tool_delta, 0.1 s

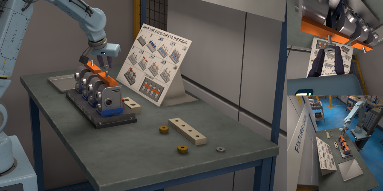R -153 495 1753, 14 92 36, -93 1 36, 26. Base. Camera 707, 0 33 94, 100 0 0

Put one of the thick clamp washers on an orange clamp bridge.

R505501511500500500474
